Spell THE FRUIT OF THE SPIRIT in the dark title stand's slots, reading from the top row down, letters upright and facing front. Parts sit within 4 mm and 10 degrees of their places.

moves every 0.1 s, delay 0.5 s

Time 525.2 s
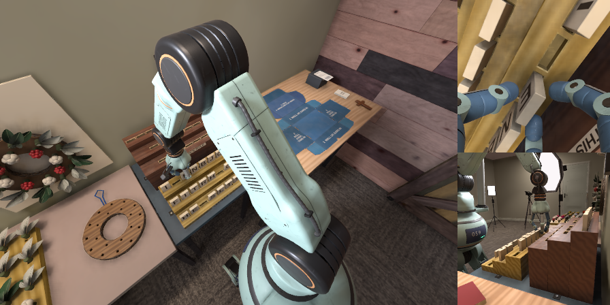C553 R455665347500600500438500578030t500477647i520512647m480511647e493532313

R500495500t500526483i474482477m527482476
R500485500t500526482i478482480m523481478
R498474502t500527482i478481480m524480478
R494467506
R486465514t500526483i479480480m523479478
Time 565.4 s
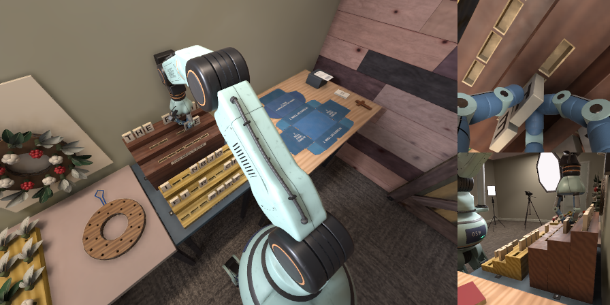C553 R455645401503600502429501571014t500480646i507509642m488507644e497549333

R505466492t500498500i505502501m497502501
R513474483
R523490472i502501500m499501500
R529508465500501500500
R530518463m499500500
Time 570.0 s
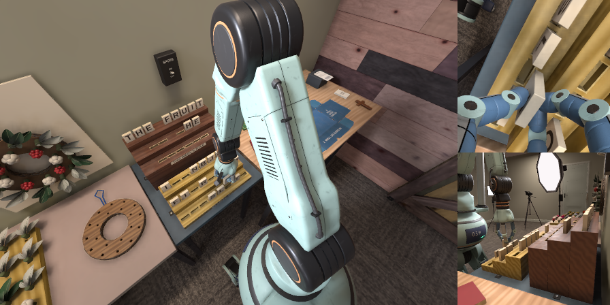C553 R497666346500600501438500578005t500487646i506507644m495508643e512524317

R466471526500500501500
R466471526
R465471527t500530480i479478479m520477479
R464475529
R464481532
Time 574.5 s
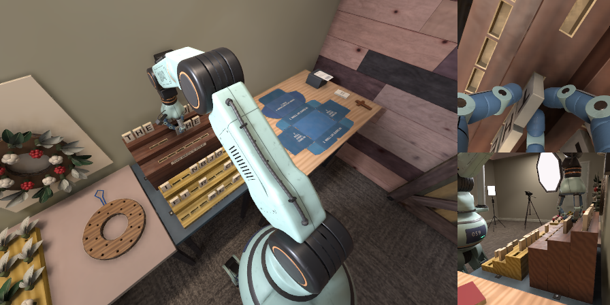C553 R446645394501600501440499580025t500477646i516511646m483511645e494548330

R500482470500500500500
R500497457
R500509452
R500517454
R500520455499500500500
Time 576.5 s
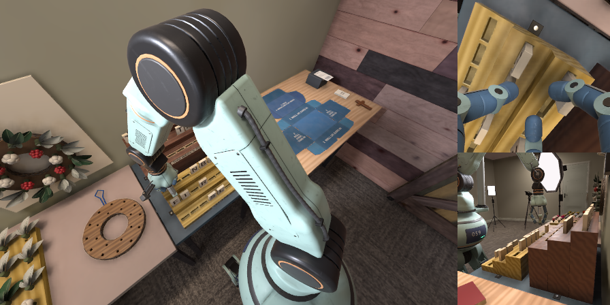C553 R446661323500600501438500579033t500475646i522512646m479512646e490527300

R500509500
R500517500
R500519500
R500518500
R501511500
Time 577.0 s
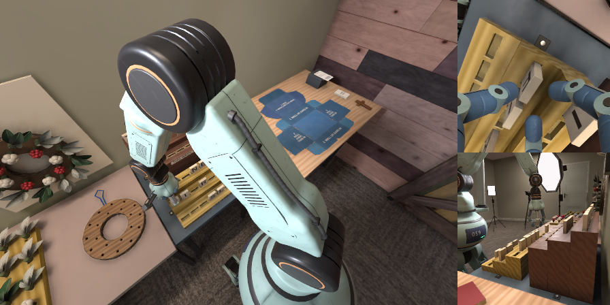C553 R447665320500600500438500579033t500475646i522512646m479512646e488528300

hold
hold
Rt500505500i495498500m504498500
Rt500511500i490495500m510495500
Rt500512500i490495500
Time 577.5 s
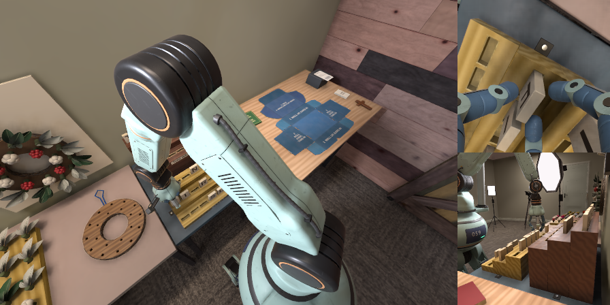C553 R447673320500600500438500579033t500475646i522512646m479512646e484534303

Rt500504500i498499500m503499500
Rt500508496i489493494m510494494
Rt500518489i477486484m522486484
Rt500527482i468481473m531481473
Ri473482477m526482478
R500498500t500527482i478481480m522482481
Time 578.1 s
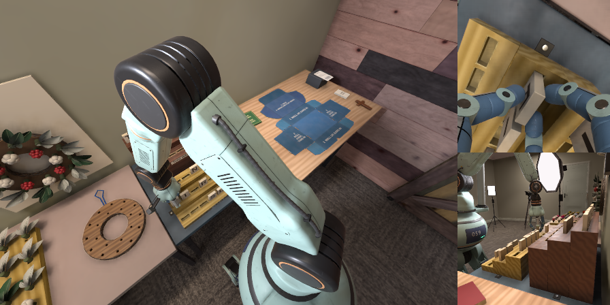C553 R447673320500600500438500579017t500484647i514509647m486509647e484533303

R500490500t500525484i476482478m524482479
R500480500
R499470502
R498463507
R496461518
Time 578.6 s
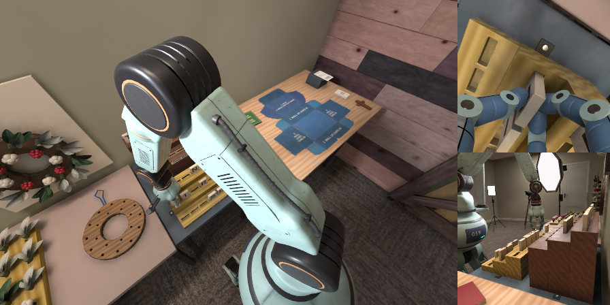C553 R447673320500600500438500579005t500486645i505508642m494508642e484533303

R493462528
R491466536
R490471541
R489477544500500500500
R489480546
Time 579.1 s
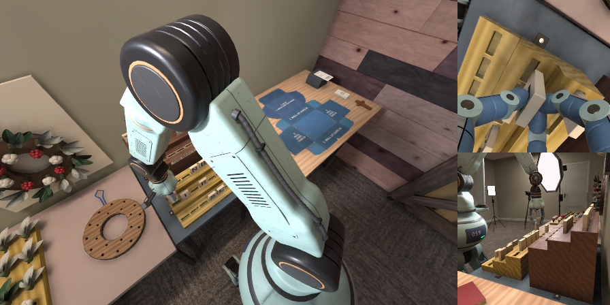C553 R446658322500600500438500579005t500486645i505507643m495508642e493524299

R489482546
R487484547
R486489548
R485495547
R484501543
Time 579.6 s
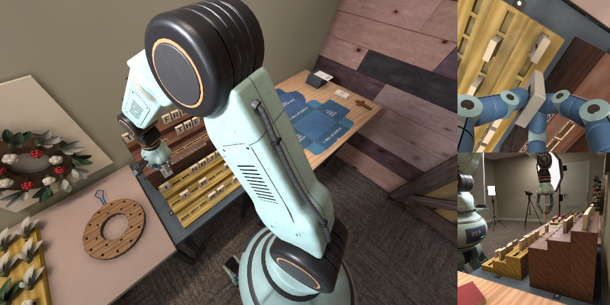C553 R441641346500600500438500579005t500486645i505507643m495508642e496525305

R485506536
R488509527
R491509518
R495506509
hold
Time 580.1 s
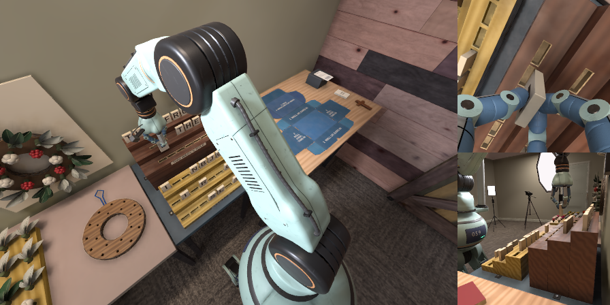C553 R434636370500600499438501579005t500486645i505507643m495508642e490538317

hold
hold
R500501500
R500503500
R500505499
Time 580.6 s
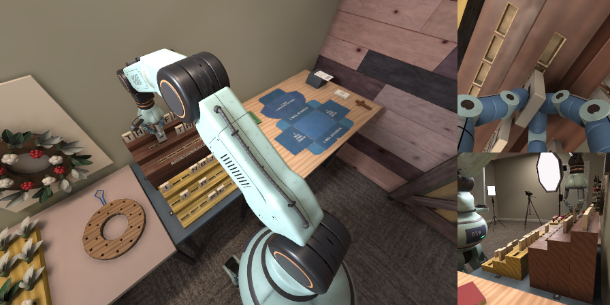C553 R429640381500600500438501579005t500486645i505507643m495508642e487547323

R500506499
R500506500
R500505500
R500505500
R500506500
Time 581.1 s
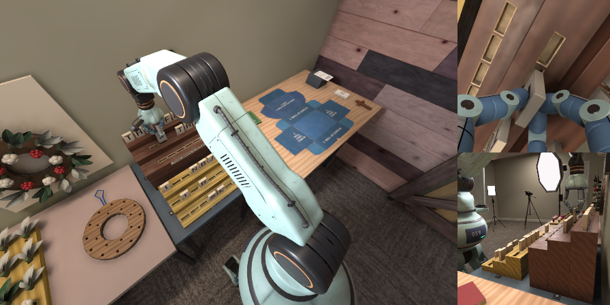C553 R429641381500600500438500579005t500486645i505507643m495508642e486547323

R500506500
R500504500
hold
hold
Rt500522487i479484482m521484483
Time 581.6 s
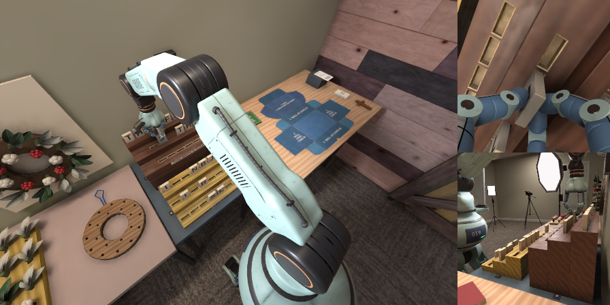C553 R429643380500600500438500579005t500486645i505507643m495508642e486548324

Rt500510496i490493494m509493494
Rt500499500i501500500m499500500
Rt500497500i502501500m498501500
Rt500496499i504502500m497502500
hold
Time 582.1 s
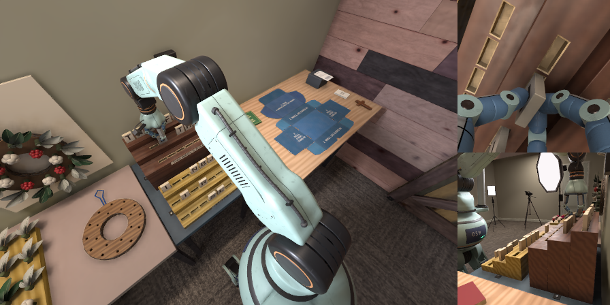C553 R429645380500600500438500579005t500486645i506507643m495508642e486549324

Rm498501500
Rt500499500i504501501m495501501
R500499500t500496501i508502502m491502502
R500489500t500495502i510503503m490503503
R499476501t500495501m492502502
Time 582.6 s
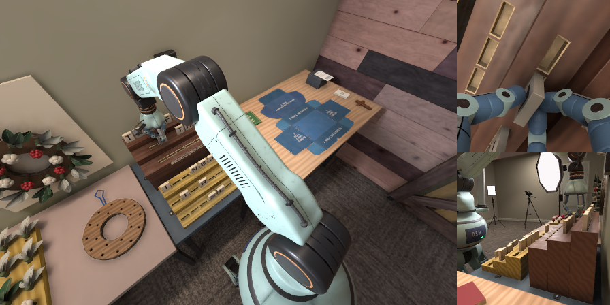C553 R429645380500600500438500579013t500481645i509509643m491509643e486549324

R508471501t500497501i506502502m495502502
R520473500m497501501
R534486498i502500500
R545502497
R550513497m499500500
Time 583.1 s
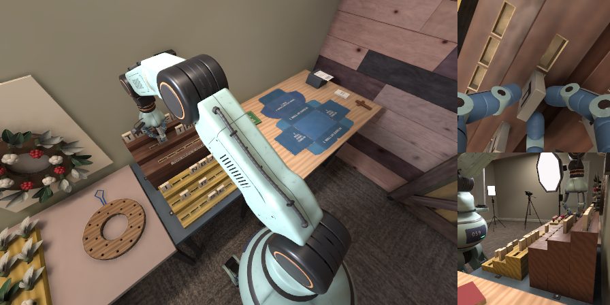C553 R429638381500600500438500579029t500476646i519512646m481512646e487547323

R550519497
R549521497
R550522497
R549522497
R548522496
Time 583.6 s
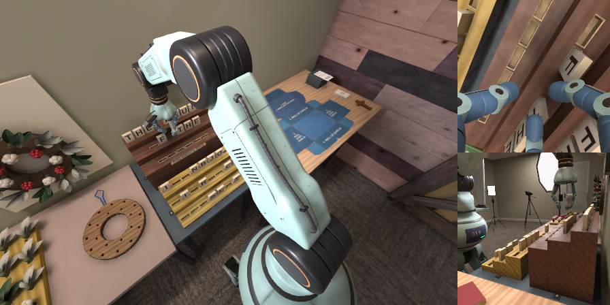C553 R451637379500600500438500579033t500475647i521512646m479513646e498534320

R545521496
R540521497
R531519497
R521516497
R512510498
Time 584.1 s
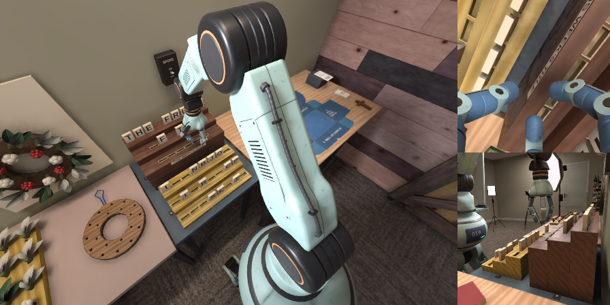C553 R476648377499600500438500579033t500475647i521512646m479513646e509528320

hold
hold
hold
R499509500
R499517500
